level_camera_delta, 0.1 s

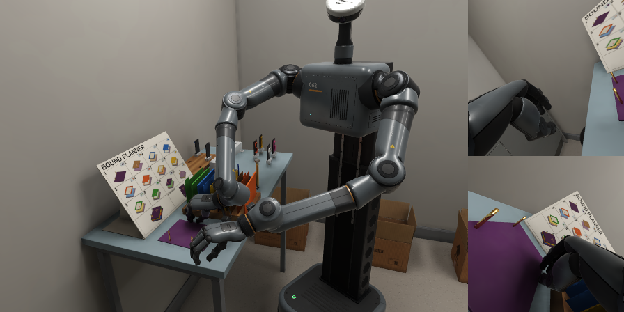R -174 618 990, -32 88 35, -92 -38 13, 7, tips 16 35 124, 25 59 125, 6 59 125, -13 40 66. L -113 560 711, -50 86 -4, 83 50 27, 26, tips 17 -26 124, 25 -68 125, 6 -68 125, -14 -68 121. Base. Camera 639, -2 35 94, 100 5 0

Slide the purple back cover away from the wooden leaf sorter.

R496502482500500500504t503496501i500500500m500500500r500500500 L500501499500500500499t500500500i500500500m500500500r500500500 B500500500
